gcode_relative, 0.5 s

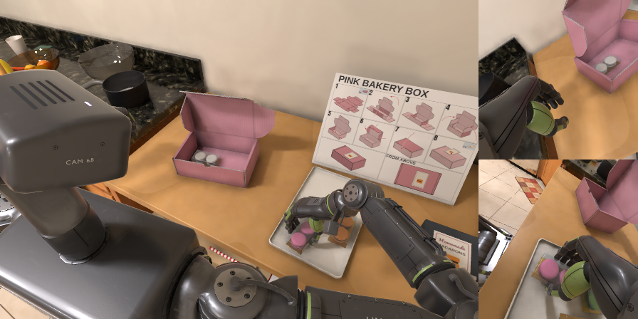R 348 -254 31, -15 3 -99, 28 96 -1, 45, tips 16 15 124, 21 75 125, 4 75 125, -13 74 122, -27 90 109. L 427 344 144, -2 -19 -98, -99 16 -1, 23, tips 15 -27 124, 21 -66 125, 4 -66 125, -13 -67 121, -28 -69 109. Base. Camera -79 -308 714, 64 33 -69, 40 -92 -7

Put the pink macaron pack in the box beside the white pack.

T1 G91 G1 X9.2 Y14.1 Z45.0 A0.0 B0.0 C-2.0 S30.4
T1 M100 (index) 0.0 -1.9 -0.1
T1 M100 (middle) 0.0 -1.7 -0.7
T1 M100 (ring) 0.9 -1.1 0.2
T2 G91 G1 X-0.2 Y-0.3 Z0.2 A0.0 B0.0 C0.0 S23.7
